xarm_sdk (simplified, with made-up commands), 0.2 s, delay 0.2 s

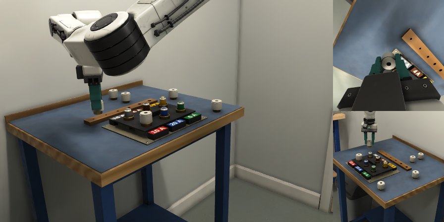R 727 -34 89, 0 0 -100, 34 -94 0, 34. Base. Camera 334 826 373, 20 -93 -32, -98 -20 -3
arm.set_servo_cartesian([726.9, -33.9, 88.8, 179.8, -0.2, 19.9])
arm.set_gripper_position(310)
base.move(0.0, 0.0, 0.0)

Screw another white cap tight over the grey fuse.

arm.set_servo_cartesian([662.4, -68.2, 103.8, 179.9, 0.2, 68.5])
arm.set_gripper_position(223)
base.move(0.1, 0.2, 0.0)
